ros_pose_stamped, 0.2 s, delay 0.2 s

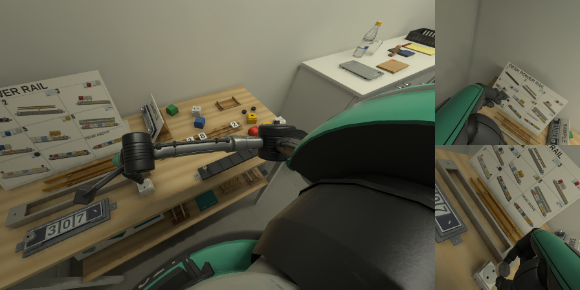R 395 20 107, 0 1 -100, 95 31 1, 10, tips 15 29 124, 15 63 125, 6 45 62, -10 43 55, -22 42 50. L 382 326 486, 34 -75 -57, -79 -55 25, 96, tips 15 12 123, 21 -106 124, 4 -106 125, -13 -107 122, -28 -104 102. Base. Head -34 49. Camera 83 -47 537, 51 -37 -78, -57 -82 2
right_pose: {position: {x: 0.3950, y: 0.0200, z: 0.1074}, orientation: {x: -0.586, y: -0.810, z: -0.004, w: 0.001}}
right_gripper: {position: 0.0099}
right_thumb: {thumb_x: 0.0151, thumb_y: 0.0292, thumb_z: 0.1242}
right_index: {index_x: 0.0152, index_y: 0.0632, index_z: 0.1254}
right_middle: {middle_x: 0.0065, middle_y: 0.0449, middle_z: 0.0623}
right_ring: {ring_x: -0.0104, ring_y: 0.0425, ring_z: 0.0555}
right_little: {little_x: -0.0219, little_y: 0.0420, little_z: 0.0504}
left_pose: {position: {x: 0.3820, y: 0.3258, z: 0.4864}, orientation: {x: 0.811, y: -0.358, z: 0.345, w: 0.308}}
left_gripper: {position: 0.0960}
left_thumb: {thumb_x: 0.0150, thumb_y: 0.0120, thumb_z: 0.1231}
left_index: {index_x: 0.0211, index_y: -0.1056, index_z: 0.1242}
left_middle: {middle_x: 0.0040, middle_y: -0.1062, middle_z: 0.1253}
left_ring: {ring_x: -0.0126, ring_y: -0.1069, ring_z: 0.1215}
left_little: {little_x: -0.0281, little_y: -0.1044, little_z: 0.1022}
base: {forward: 0.0000, left: 0.0000, turn_left: 0.000}
head: {pan: -0.601, tilt: 0.853}

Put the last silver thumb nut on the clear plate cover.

right_pose: {position: {x: 0.3946, y: 0.0216, z: 0.1075}, orientation: {x: -0.586, y: -0.810, z: -0.002, w: -0.002}}
right_gripper: {position: 0.0000}
right_thumb: {thumb_x: 0.0161, thumb_y: 0.0411, thumb_z: 0.1212}
right_index: {index_x: 0.0165, index_y: 0.0517, index_z: 0.1225}
right_middle: {middle_x: 0.0065, middle_y: 0.0449, middle_z: 0.0622}
right_ring: {ring_x: -0.0106, ring_y: 0.0428, ring_z: 0.0551}
right_little: {little_x: -0.0215, little_y: 0.0420, little_z: 0.0504}
left_pose: {position: {x: 0.3820, y: 0.3284, z: 0.4857}, orientation: {x: 0.811, y: -0.357, z: 0.345, w: 0.309}}
base: {forward: 0.0079, left: 0.0608, turn_left: 0.003}
